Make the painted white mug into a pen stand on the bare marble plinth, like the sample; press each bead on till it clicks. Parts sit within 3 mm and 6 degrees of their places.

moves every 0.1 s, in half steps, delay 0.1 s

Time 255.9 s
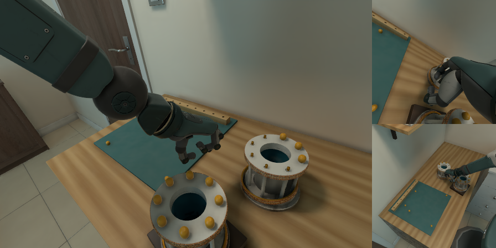C535 R496578332503600501591496542015t518526606i517568608m507543574e418459292

R413556522501488501500
R429568518501488501500
R452572513
R473564509500496500500
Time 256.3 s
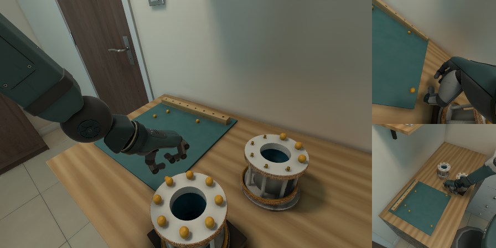C535 R478590336504600502586496550015t518526606i517568608m507543574e417460297

R486550505
R494534503
R499518501500500500500
hold
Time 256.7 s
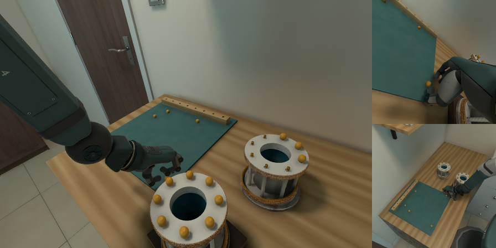C535 R474601337503600502585496552015t518526606i517568608m507543574e424466302

hold
R500500500
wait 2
R501510501499500501500t500505500i500495500
R501520504
